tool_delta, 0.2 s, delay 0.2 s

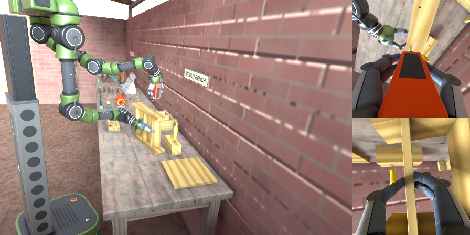R -124 594 1462, 74 50 46, -53 0 85, 11, tips 0 -18 144, 12 11 146, -12 11 146. L -107 347 1466, 0 100 1, 73 -1 68, 35, tips 0 26 144, 12 -27 146, -12 -26 146. Base. Camera 745, 3 31 95, 100 -8 0

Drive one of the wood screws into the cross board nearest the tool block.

R500499500500500500489t500528486i500473484m500473485 L501499521500500502485t500468485i500527491m500527491
